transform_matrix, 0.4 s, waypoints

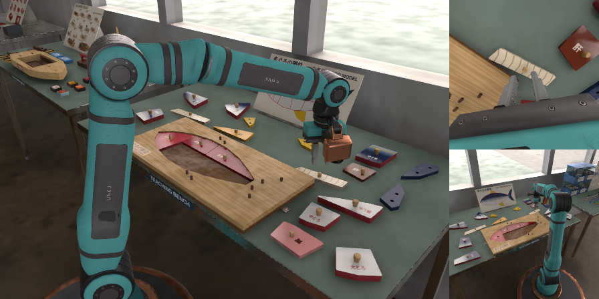R 585 -399 67, 0 0 -100, 62 -79 0, 28. Base. Camera -371 -709 663, 72 49 -49, 55 -83 -3
matrix: 0.786 0.618 -0.001 0.585 0.618 -0.786 0.004 -0.399 0.002 -0.004 -1.000 0.067; gripper: 0.028
base: 0.000 0.000 0.000

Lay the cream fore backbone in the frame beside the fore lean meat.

matrix: 0.790 0.614 0.001 0.585 0.614 -0.790 -0.008 -0.401 -0.004 0.007 -1.000 0.023; gripper: 0.029
